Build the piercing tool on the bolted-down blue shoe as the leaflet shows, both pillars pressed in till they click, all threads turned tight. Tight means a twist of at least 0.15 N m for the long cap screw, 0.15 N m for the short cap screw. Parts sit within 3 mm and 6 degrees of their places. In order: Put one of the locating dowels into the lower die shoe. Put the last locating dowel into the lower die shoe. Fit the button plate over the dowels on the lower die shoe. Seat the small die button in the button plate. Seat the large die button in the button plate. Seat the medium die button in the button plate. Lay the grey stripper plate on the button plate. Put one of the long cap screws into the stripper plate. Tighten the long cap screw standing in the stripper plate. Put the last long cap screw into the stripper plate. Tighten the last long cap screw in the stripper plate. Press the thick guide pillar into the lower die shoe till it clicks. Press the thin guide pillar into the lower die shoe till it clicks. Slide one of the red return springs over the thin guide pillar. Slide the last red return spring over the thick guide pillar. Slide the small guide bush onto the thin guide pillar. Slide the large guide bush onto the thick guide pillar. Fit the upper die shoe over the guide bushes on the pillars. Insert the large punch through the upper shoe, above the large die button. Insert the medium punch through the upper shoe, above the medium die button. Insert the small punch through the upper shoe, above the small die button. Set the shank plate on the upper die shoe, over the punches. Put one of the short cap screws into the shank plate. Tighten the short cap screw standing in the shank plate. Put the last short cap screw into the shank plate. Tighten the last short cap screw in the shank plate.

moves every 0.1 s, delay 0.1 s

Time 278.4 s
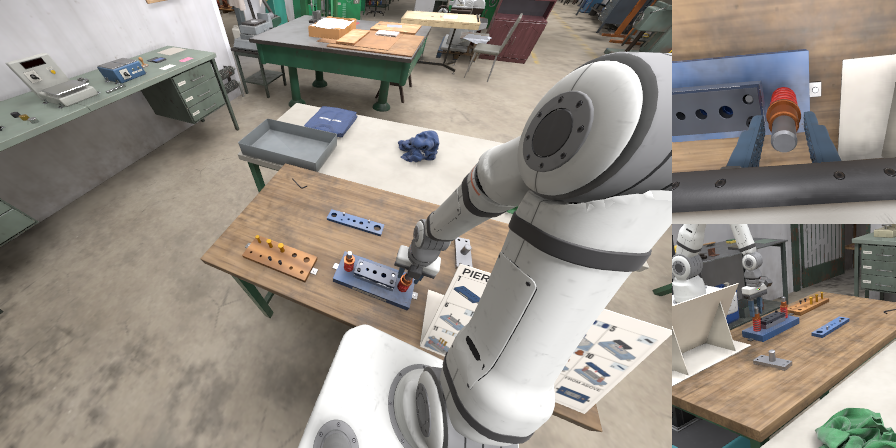C552 R560663324500600500592500462039e555521283

R498461505500502500500
R490472521499511500500
R482490536499520500540
R479507546500524500540
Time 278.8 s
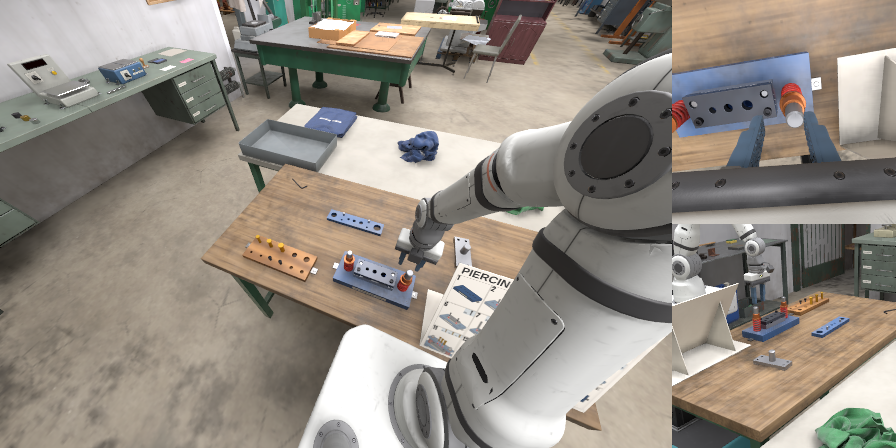C552 R556652333500600500585500448039e553519278

R479514546500525500540
R479517543500526500535
R478518544501526500500
R479519545501526500500
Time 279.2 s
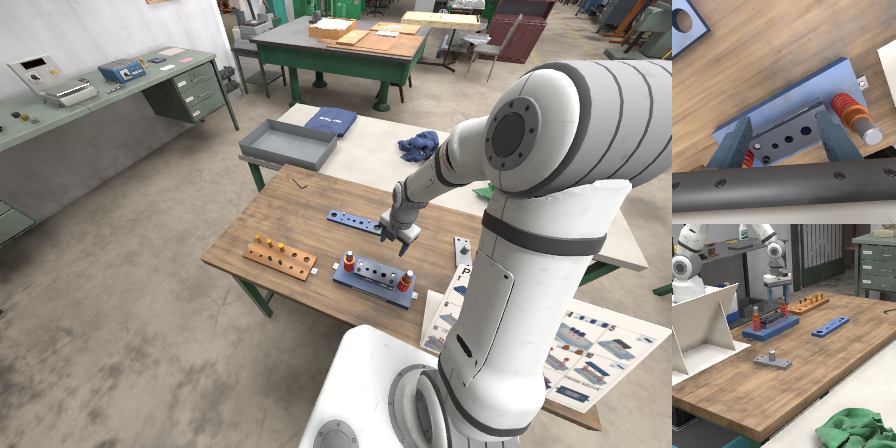C552 R547658352500600499560499420074e549527294

R479519544501526500500
R479518543501525500500
R479518544501525500500
R479518544501526500500
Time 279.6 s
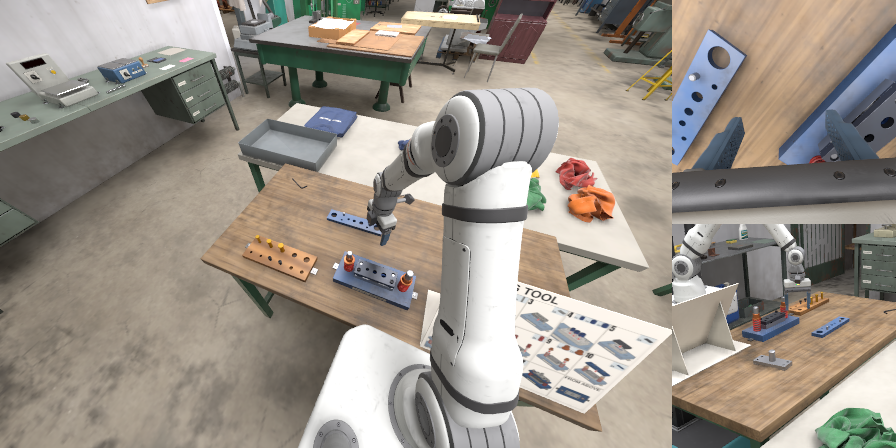C552 R538666371500600500526500404082e544538310

R479519544500526500500
R479519543500525500500
R480520542501525500500
R482522539501524500500
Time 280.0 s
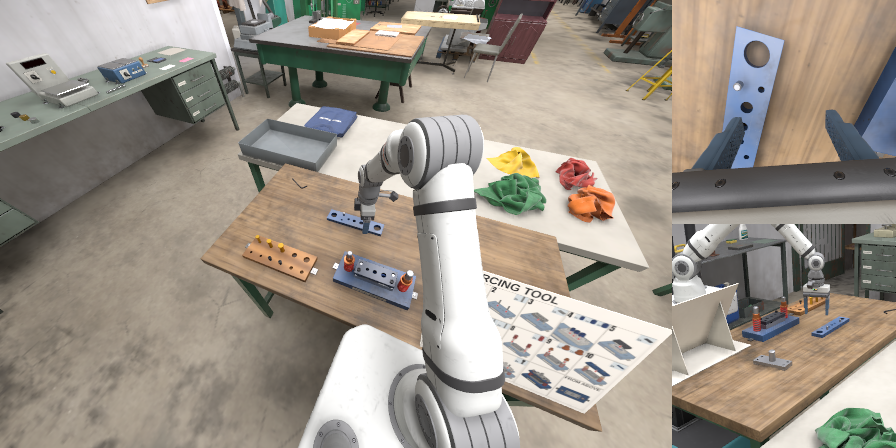C552 R529674389500600499488499401082e539553322

R484523534501522500500
R489520522501516500500
R495514511501510500500
R498506504
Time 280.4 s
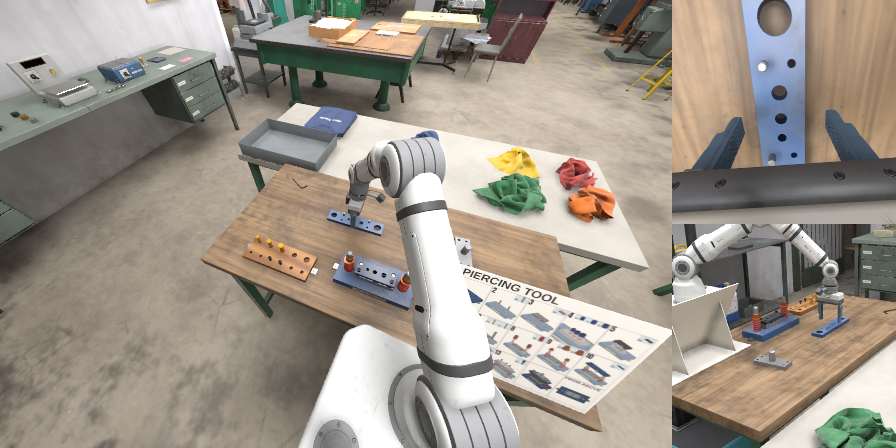C552 R524683400500600500464500407082e536565330

R500502501
R500500500
hold
hold
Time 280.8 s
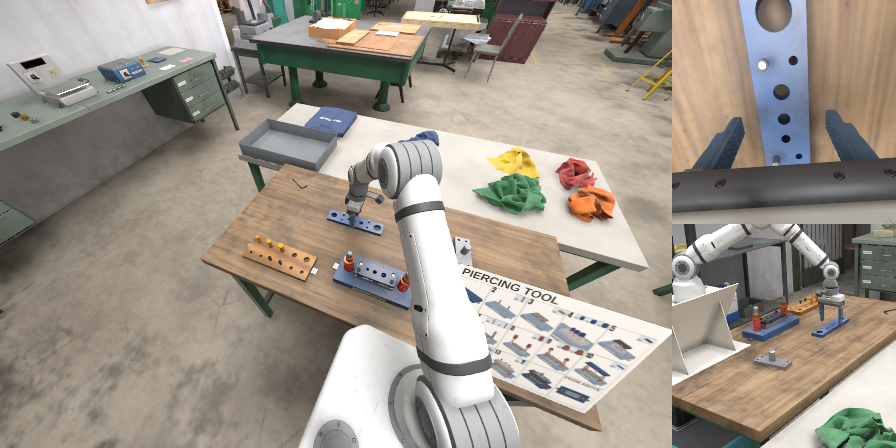C552 R524683400500600500464500407082e536565330

hold
R500507500
R500514500
R500516501
R500513500
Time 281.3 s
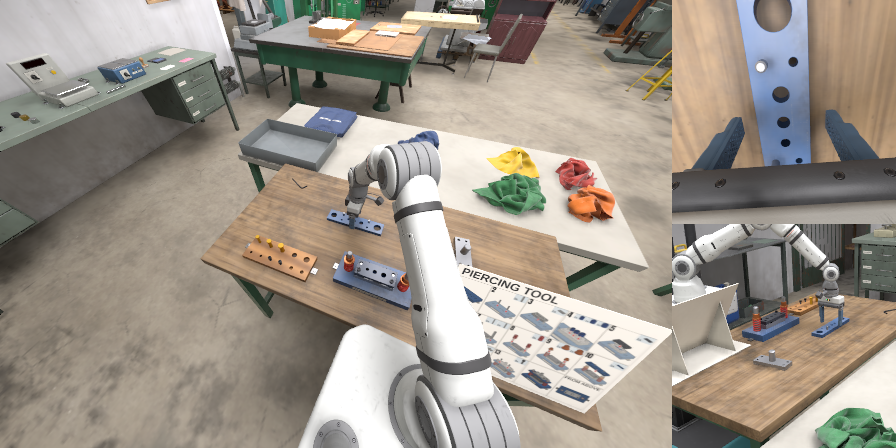C552 R524687400500600500464500407082e536568332

R501508499
hold
R500500500
R500499500500500500460
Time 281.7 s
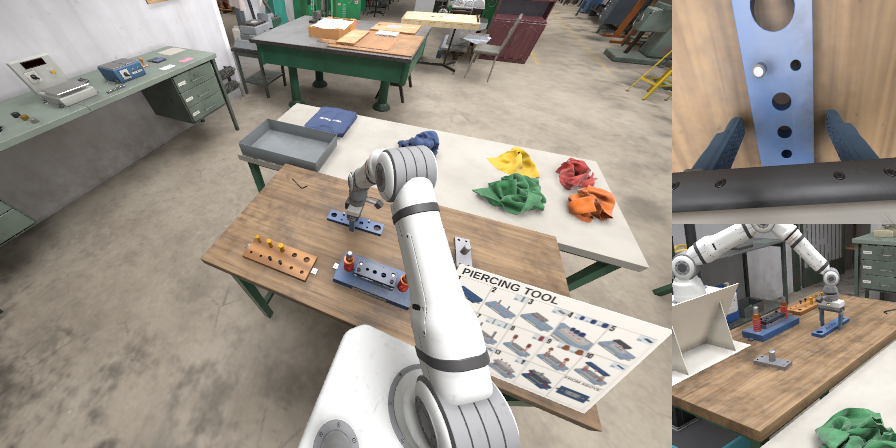C552 R524690400500600500464500407082e536569332

R500499500500500500460
R500500500500500500460
R500500500500500500460
R500500500500500500460
